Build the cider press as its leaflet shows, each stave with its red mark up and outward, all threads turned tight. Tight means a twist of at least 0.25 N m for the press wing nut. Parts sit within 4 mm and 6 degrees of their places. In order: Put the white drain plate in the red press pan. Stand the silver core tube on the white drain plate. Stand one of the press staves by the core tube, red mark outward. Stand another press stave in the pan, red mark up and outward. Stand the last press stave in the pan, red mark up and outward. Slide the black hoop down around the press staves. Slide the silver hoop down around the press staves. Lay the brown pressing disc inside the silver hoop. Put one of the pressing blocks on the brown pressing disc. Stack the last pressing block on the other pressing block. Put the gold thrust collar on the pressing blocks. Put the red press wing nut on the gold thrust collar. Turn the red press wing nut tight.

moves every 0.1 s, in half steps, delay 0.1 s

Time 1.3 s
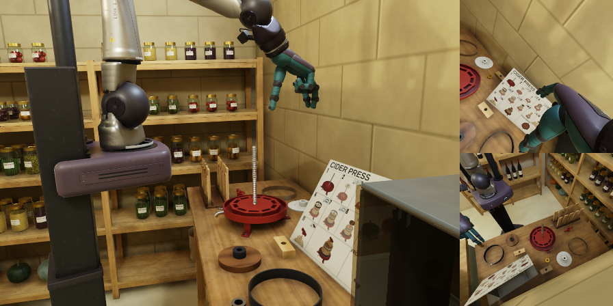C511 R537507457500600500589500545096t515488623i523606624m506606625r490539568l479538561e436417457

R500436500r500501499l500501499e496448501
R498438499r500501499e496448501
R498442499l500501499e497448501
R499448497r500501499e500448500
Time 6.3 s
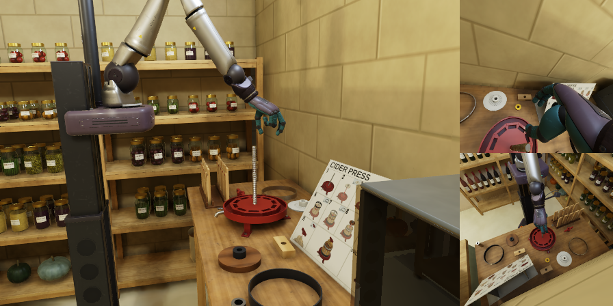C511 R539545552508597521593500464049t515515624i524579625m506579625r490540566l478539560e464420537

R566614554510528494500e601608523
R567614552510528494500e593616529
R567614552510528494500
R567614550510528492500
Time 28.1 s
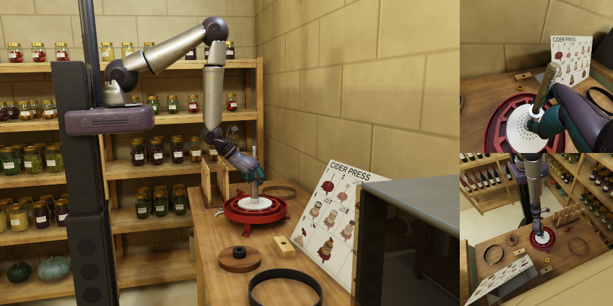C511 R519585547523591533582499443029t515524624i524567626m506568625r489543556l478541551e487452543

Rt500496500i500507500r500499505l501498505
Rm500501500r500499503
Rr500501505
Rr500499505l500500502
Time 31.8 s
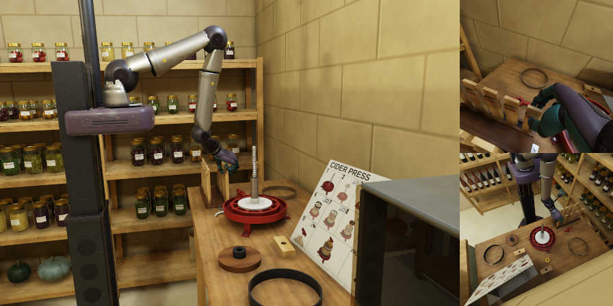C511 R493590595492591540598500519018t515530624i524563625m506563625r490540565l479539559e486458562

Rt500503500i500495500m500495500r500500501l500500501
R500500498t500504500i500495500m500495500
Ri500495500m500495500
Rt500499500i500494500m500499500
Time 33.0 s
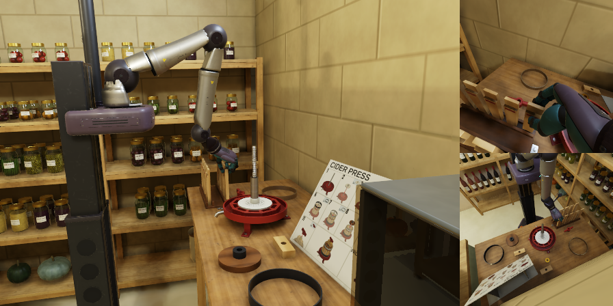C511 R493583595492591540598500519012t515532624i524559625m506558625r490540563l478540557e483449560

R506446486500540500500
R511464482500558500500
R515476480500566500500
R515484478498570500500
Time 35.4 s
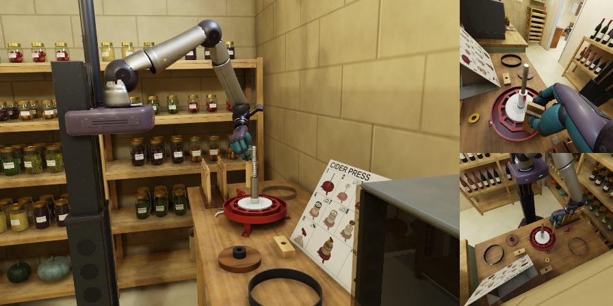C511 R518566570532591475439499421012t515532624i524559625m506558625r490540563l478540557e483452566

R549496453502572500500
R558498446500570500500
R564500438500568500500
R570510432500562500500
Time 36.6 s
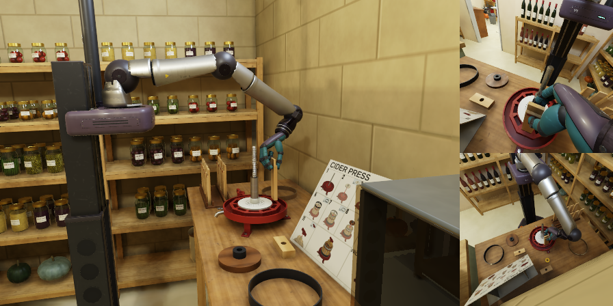C511 R538572551507591460402500482012t515532624i524559625m506558625r490540563l478540557e493479552

hold
R496500500498498500500
R496504500
R496508500
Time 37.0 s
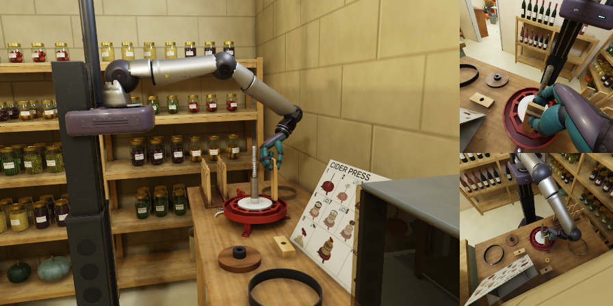C511 R538572551507591460402499481012t515532624i524559625m506558625r490540563l478540557e493479552

R496510498
R498512498
R498512498
R498518498
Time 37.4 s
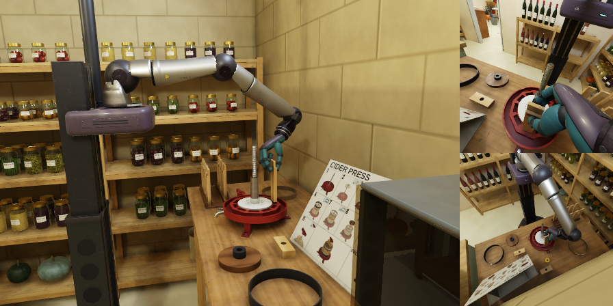C511 R538575551507591459402499481012t515532624i524559625m506558625r490540563l478540557e493481552

R498522498
R496518498
hold
R498500498
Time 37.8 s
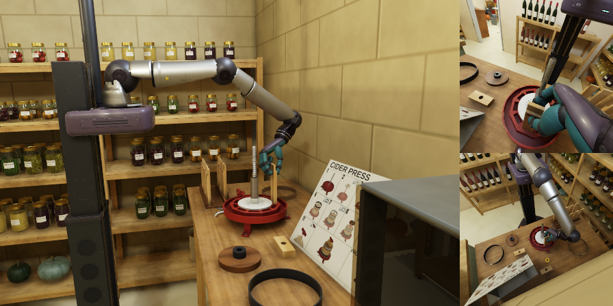C511 R538578551507591459402499481012t515532624i524559625m506558625r490540563l478540557e493484553

hold
hold
R498506498
R496512498
R496514498
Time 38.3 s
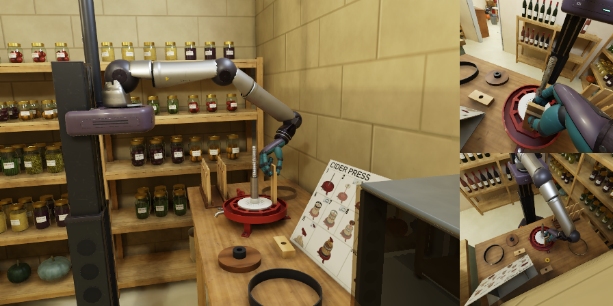C511 R538579551507591459402499481012t515532624i524559625m506558625r490540563l478540557e493485553

R496510498m500499500
Rt500501500m500499500
Rt500499500i500501500m500501500
R498500500t500497500i500504500m500503500
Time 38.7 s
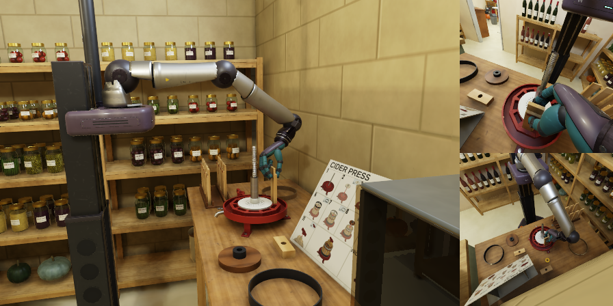C511 R537581551507591459402499481013t515531624i524559625m506559625r490540563l478540557e493486553

Rt500495500i500505500m500505500
Rt500496500i500505500m500507500
R498498498t500498500i500504500m500505500r500500502l500500501
hold
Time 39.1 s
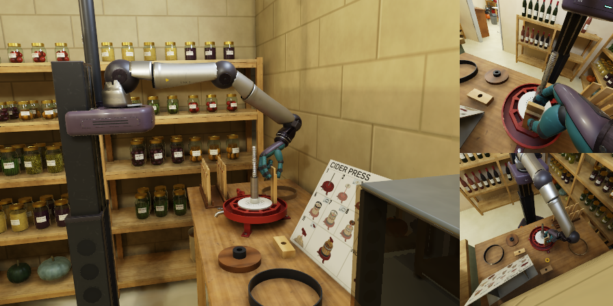C511 R538581551507591459402499481023t515527624i524565625m506566625r490540563l478540557e493487553

R498494498r500500502l500500502
R498472498
R498448498i500501500r500500501
R496424500500496500500l501499501
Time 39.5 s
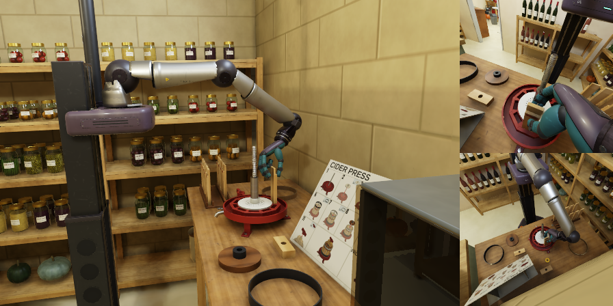C511 R538577551507591459402499481024t515527624i524566625m506566625r490540565l478540559e493483552

R492418506502490502500
R479434519504470502500
R467456533506452502500
R457476539508438502500e477412523
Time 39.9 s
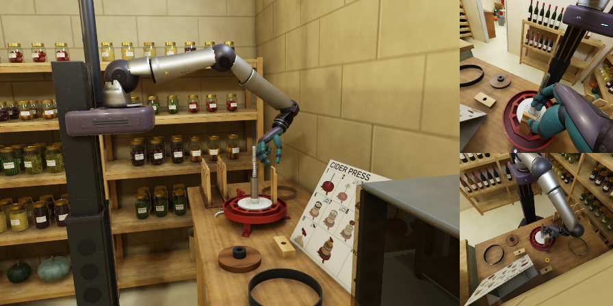C511 R535566554513592463406499466025t515527624i524567625m506566625r490540566l479539560e491468552

R451486537508434504500
R447492529508432506500
R445494524508432506500
R443496518506432506500
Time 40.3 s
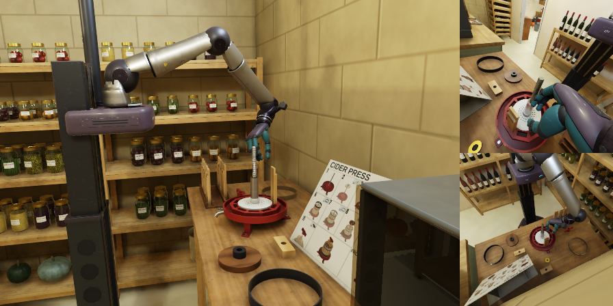C511 R526564561524594476431499428025t515527624i524567625m506566625r490540566l479539560e486454555

R442496516506432508500
R438498512506432508500
R438500508506432508500
R436502504504432508500
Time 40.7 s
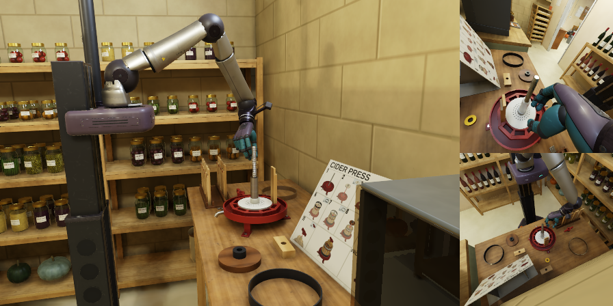C511 R516564564527596490466500406025t515527624i524567625m506566625r490540566l479539560e481444556

R436502504502432510500
R436502504502432510500
R436502504500432510500
R436504504500432510500
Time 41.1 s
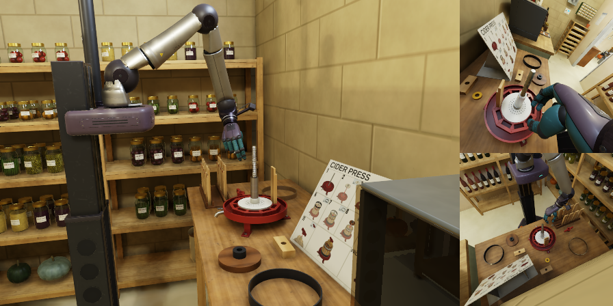C511 R506565566523597500502500400025t515527624i524567625m506566625r490540566l479539560e477437557

R436504504498432510500
R436506506498432510500
R438506508498432508500
R440506510498432508500
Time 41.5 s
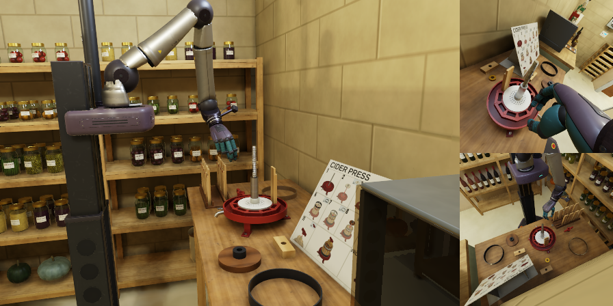C511 R495566567516598507542499409025t515527624i524567625m506566625r490540566l479539560e473433559

R442506514496432508500
R445508518494432508500
R447510523494432506500
R449510529494432506500
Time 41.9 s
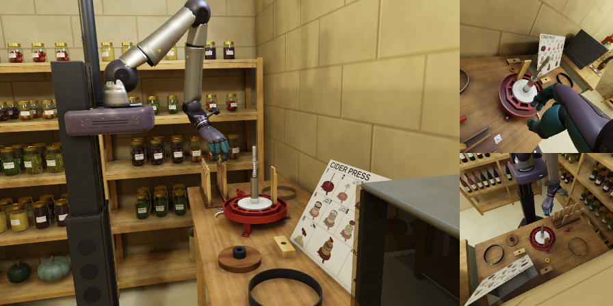C511 R485567571508599509576500435025t515527624i524567625m506566625r490540566l479539560e471432563

R453510533494432506500
R457512541492432504500
R461514547492432504500
R466516555492432502500
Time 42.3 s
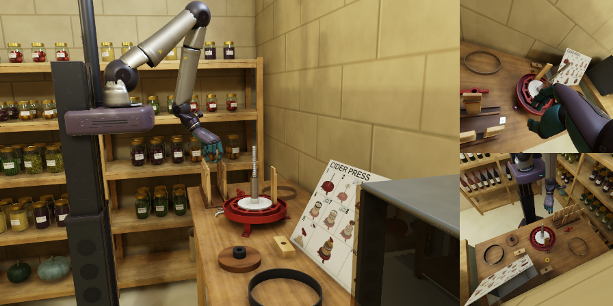C511 R478570578502600506596500471025t515527624i524567625m506566625r490540566l479539560e471434568

R472520561492432502500
R476528567492436500500
R482534568492442500500
R489536548496460500500
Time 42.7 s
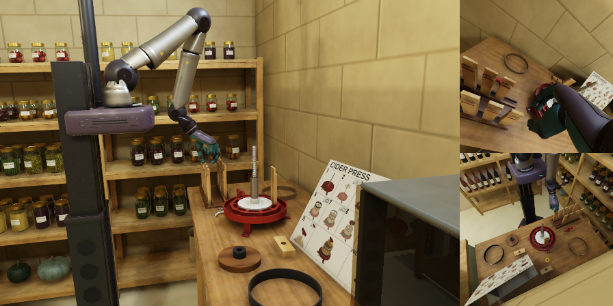C511 R473574589500600501600500510025t515527624i524567625m506566625r490540566l479539560e471439576

R493534522
R496524504
hold
hold
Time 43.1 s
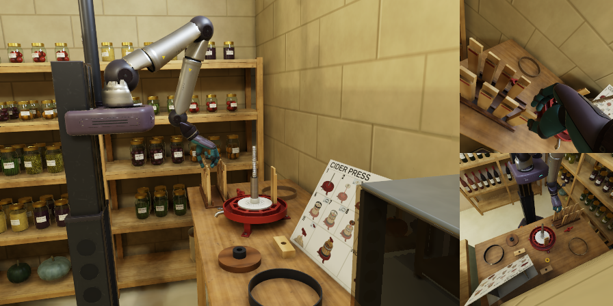C511 R473579593500600500598500519025t515527624i524567625m506566625r490540566l479539560e473444578

hold
R500516496
R500534496t500504500i500496500m500497500
R500548496
R500552498t500501500i500501500m500499500
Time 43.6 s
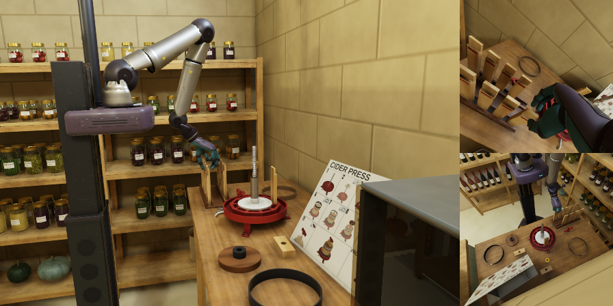C511 R473583592500600500598500518021t515529624i524565625m506565625r490540566l479539560e475450580

R498544496t500502499i499500500m500498499r500500499l500500499e520554509
R498534498t500503500i500496500m500495500r499500500l500501500e516542504
R498518496i500496500r500500501l500501500
R498508498i500496500m500496500r500500501l500500501
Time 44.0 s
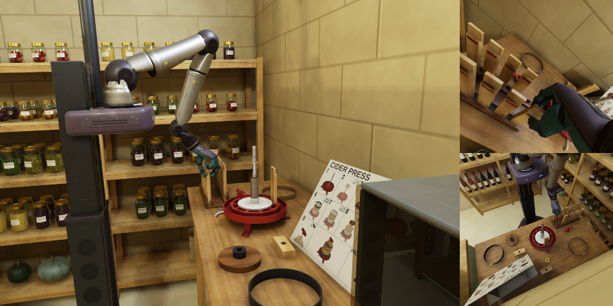C511 R473590592500600500598500518015t515532624i524562625m506561625r490540566l479539559e478457581

Rt500503500i500496500m500495500
Rt500499500m500499500
Ri500496500
Rt500503499i499500500m500498499l500500499
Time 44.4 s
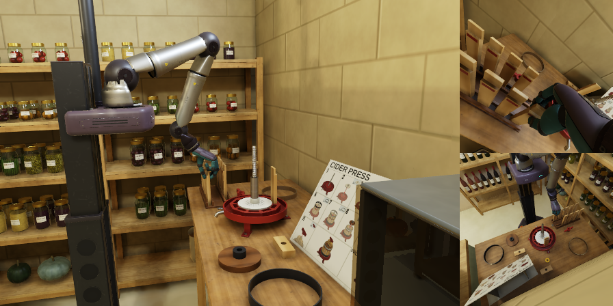C511 R473591592500600500598500518012t515531625i524558625m506559626r490540566l479539560e478458581

Rt500505499m500497499r500500498l500500498
R498496498i500501500
R498476498i500499499r500500497l501500498
R498452498r500501498
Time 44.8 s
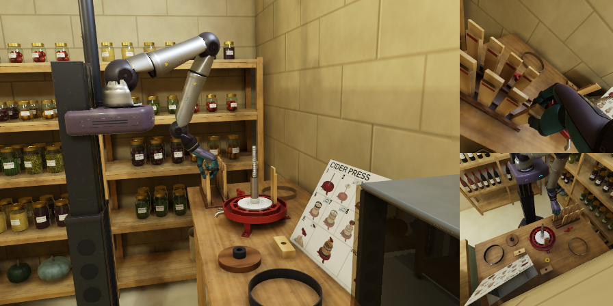C511 R473591592500600500598500518012t515532624i523559626m507558626r490540565l478539558e478457581

R498430498r500501498
R500422496500502500500
R508428494500516500500
R516442490500534500500
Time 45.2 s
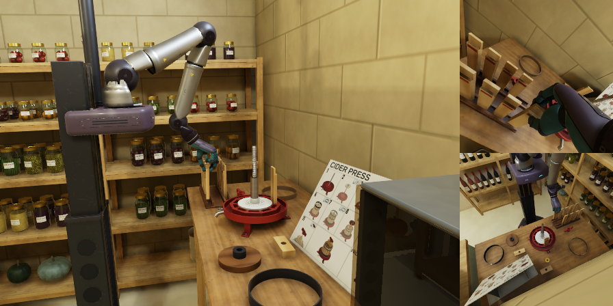C511 R473578592500600500599500516011t515532624i523559625m507558626r490541563l479539557e472443577

R524458487500552500500
R530470485500562500500
R534478483500568500500e484478496
R536482483500568500500e492484494
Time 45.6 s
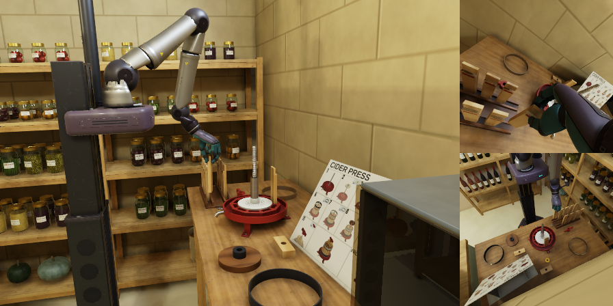C511 R478572590500600500599500487011t515532624i523559625m507558626r490541563l479539557e468435576

R537484481498570500500e498490490
R537484481498570500500
R537484481498570500500
R539486481500568500500
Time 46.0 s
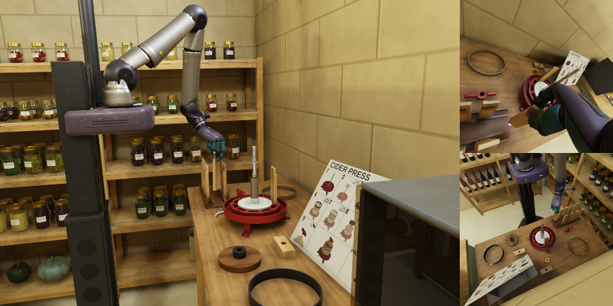C511 R485569587500600500585500447011t515532624i523559625m507558626r490541563l479539557e468434574

R541486479500568500500
R543488477500568500500
R543488477500568500500
R545488477500568500500
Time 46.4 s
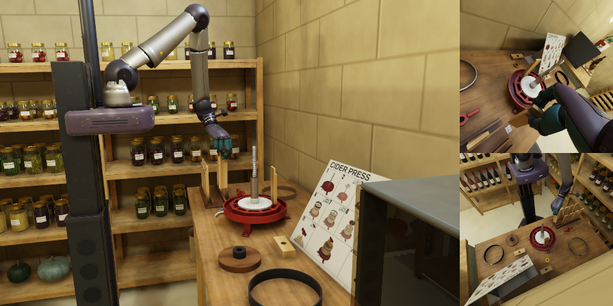C511 R493567584500600500552500414011t515532624i523559625m507558626r490541563l479539557e471435570

R547488477500568500500
R551488475500570500500
R555488474500570500500
R557488472500568500500
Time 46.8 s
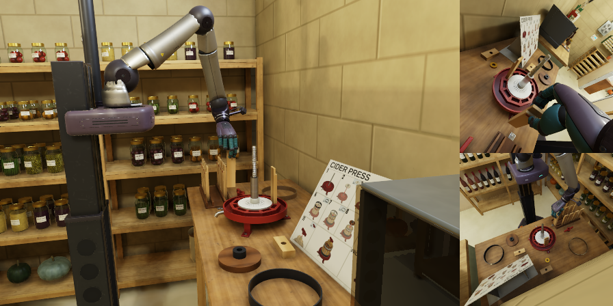C511 R501565581500600500517500402011t515532624i523559625m507558626r490541563l479539557e476439565

R561488470500568500500
R565488470500568500500
R573490466500568500500
R581490462500568500500
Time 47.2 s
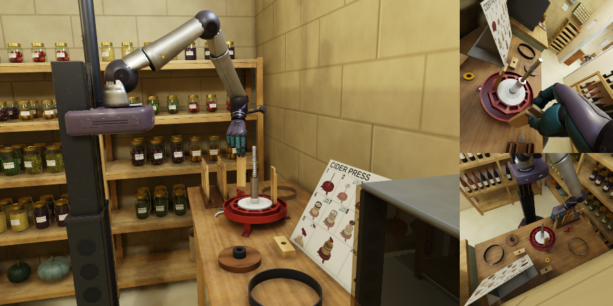C511 R512563576500600499476499403011t515532624i523559625m507558626r490541563l479539557e481445559

R595494455502568500500
R603498451502564500500
R593514453502550500500
R571530458500532500500
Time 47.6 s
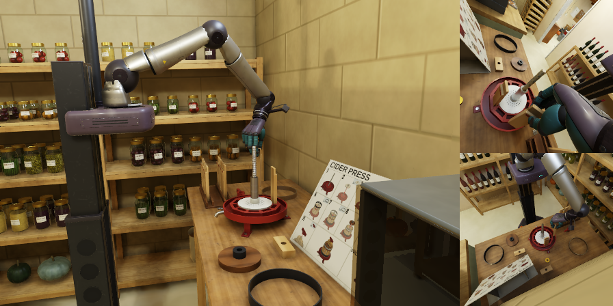C511 R529563569499600500440499420011t515532624i523559625m507558626r490541563l479539557e488458554

R527536459500516500500
R491532460
R479528469500502498500
R483526481
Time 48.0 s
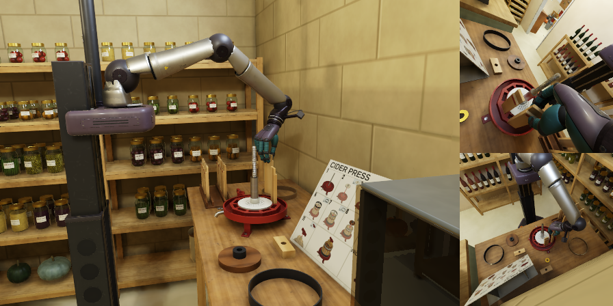C511 R533569561499600500431499427011t515532624i523559625m507558626r490541563l479539557e490463550

hold
R496510498
hold
R498498498
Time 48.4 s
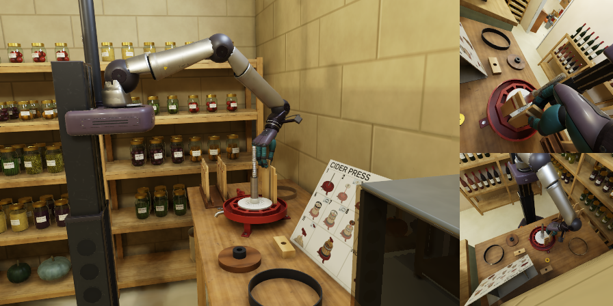C511 R532572560499600500431499427011t515532624i523559625m507558626r490541563l479539557e490464550

hold
R498496498
R498488498
R498480498
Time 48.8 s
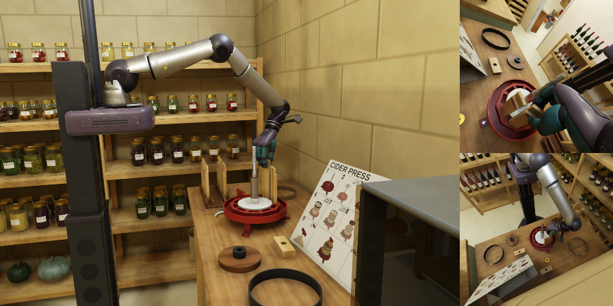C511 R532572560499600500431499427011t515532624i523559625m507558626r490541563l479539557e490464550

R498480498
hold
hold
hold
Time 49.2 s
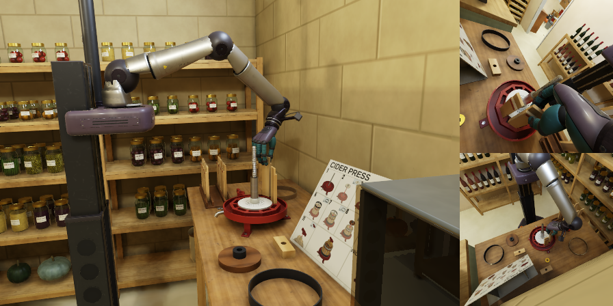C511 R532569560499600500431499427011t515532624i523559625m507558626r490541563l479539557e490462550

R498498498496490498500e497496518
R498498500494482498500
R498500500494482498500
R498502500
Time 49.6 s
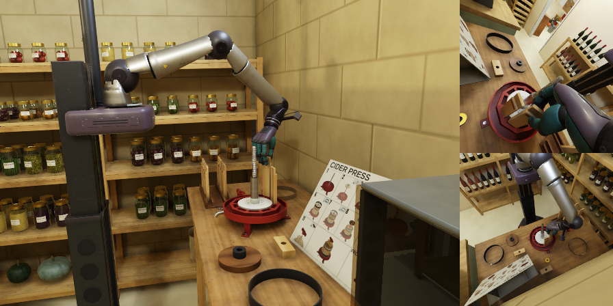C511 R532569561500600497437498422011t515532624i523559625m507558626r490541563l479539557e489461552

R498506498
R498510498
R498512498
R498514498
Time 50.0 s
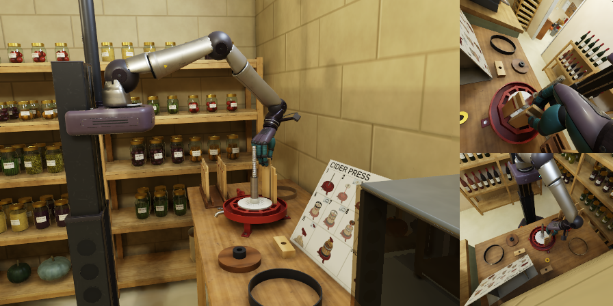C511 R532571560500600497438498421011t515532624i523559625m507558626r490541563l479539557e489462553

R498518498
R498522498
R496518498
hold
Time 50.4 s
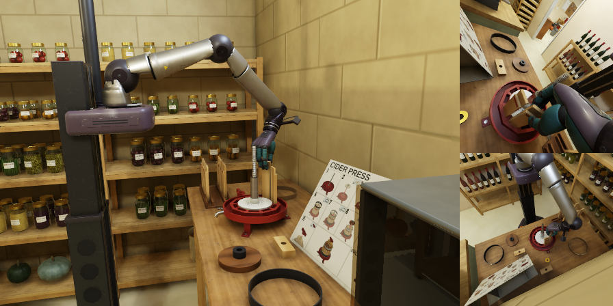C511 R532575560501600497438498421011t515532624i523559625m507558626r490541563l479539557e490465553

hold
R498498498
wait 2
R498506498
R498512498
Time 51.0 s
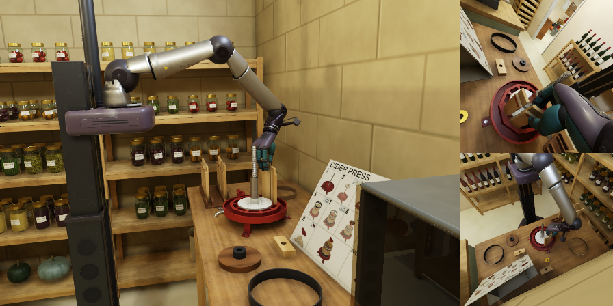C511 R532575560501600497438498421011t515532624i523559625m507558626r490541563l479539557e490465553

R498514498
R498510500t500503499l500500499
Rt500501500i500499500m500499500l500500499
Rt500499500i500501500m500501500l500500501
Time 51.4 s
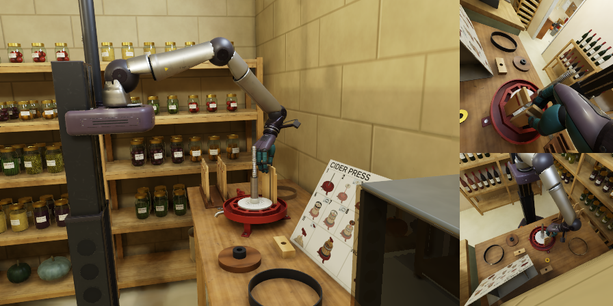C511 R532577560500600497438498421012t515532624i523559625m507558626r490541563l479539557e491467554

Rt500497500i500504500m500504500l500500501
Rt500495500i500506500m500506500
Rm500508500r500500502l500500501
Rt500498500m500505500
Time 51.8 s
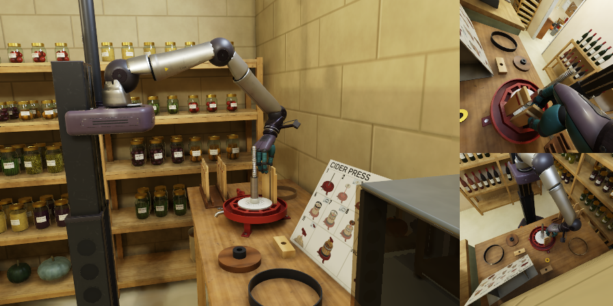C511 R532577561501600497438498421020t515528625i523564625m507563626r490541563l479539557e491467554

Ri500502501r500500502l500500502
R498494498r500500502
R498472498i500501500
R498446498
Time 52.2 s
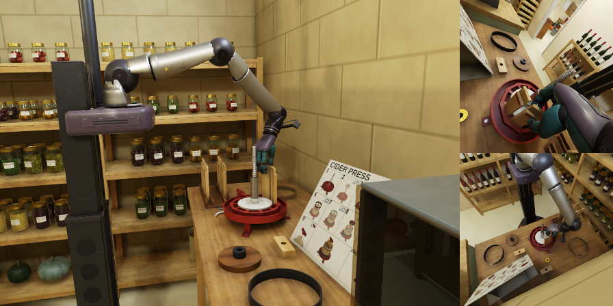C511 R532577561500600497438498421024t515527624i524566626m507566626r490541565l478539559e490466553

R494424500500496500500
R488420506500488500500
R477438519500468500500
R467462535500448500500e471440527
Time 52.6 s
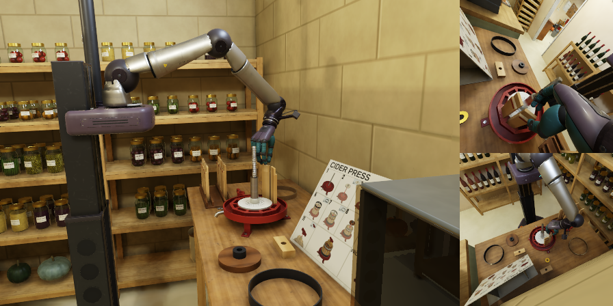C511 R531565561501600497442498419024t515527624i524566625m507566626r490541566l478539560e487455552

R457484547500434502500e469446537
R455494551500430502500
R455498549500428500500
R455502549502428500500
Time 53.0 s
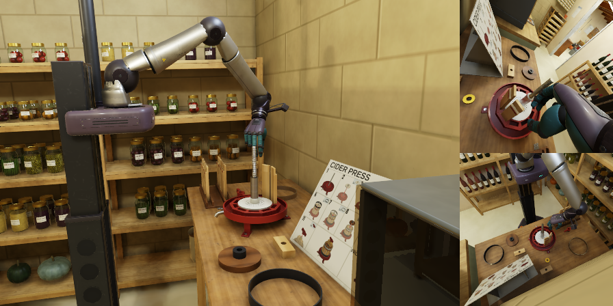C511 R525562569501600497476498403024t515527624i524566625m507566626r490541566l478539560e482446558

R455504547502428500500
R455506549502428502500
R455506547500428502500
R455506549500430500500
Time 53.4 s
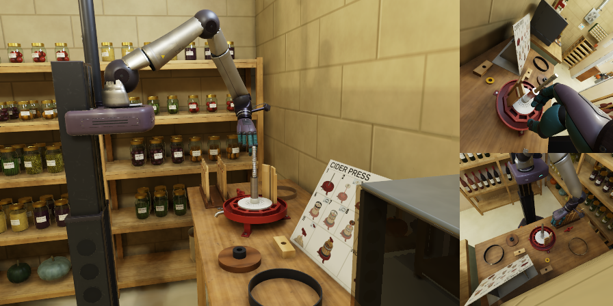C511 R517563578502600499520499402024t515527624i524566625m507566626r490541566l478539560e477440563

R453508547500430500500
R455510547502430500500
R455512547502428502500
R455512549500428502500
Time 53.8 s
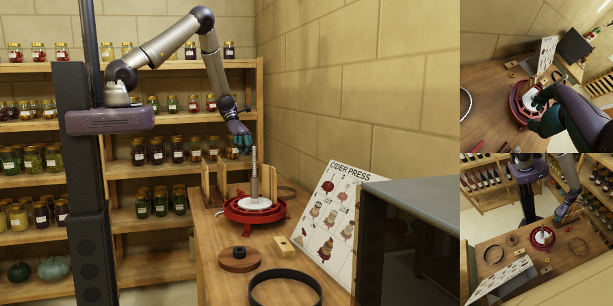C511 R510565587502600500559499420024t515527624i524566625m507566626r490541566l478539560e473436568

R455512549500428500500
R455514549500430500500
R455516547502430500500
R455516547500428502500
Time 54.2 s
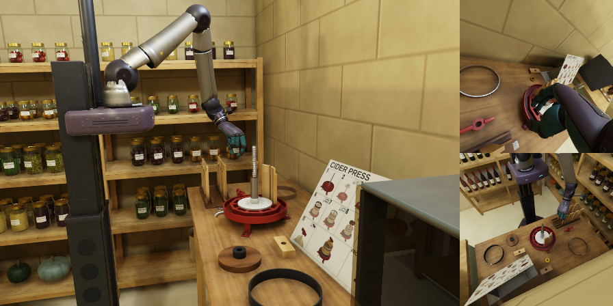C511 R502567596501600500588499452024t515527624i524566625m507566626r490541566l478539560e470435572

R455518547500428502500
R455522547500428500500
R457532547502432500500
R459538543502436500500
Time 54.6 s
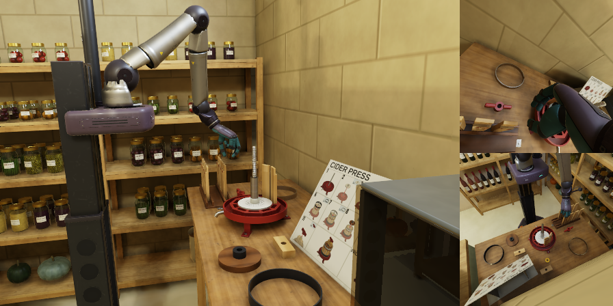C511 R494571605500600500600500494024t515527624i524566625m507566626r490541566l478539560e469437575

R471540529500456500500
R484538514
R494524502
R498512498502498500500
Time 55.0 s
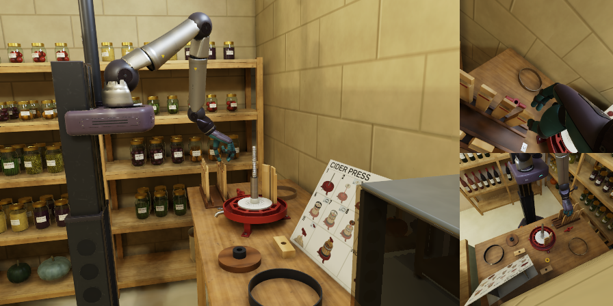C511 R490578610500600499598500518024t515527624i524566625m507566626r490541566l478539560e472443578

hold
hold
hold
R498516498
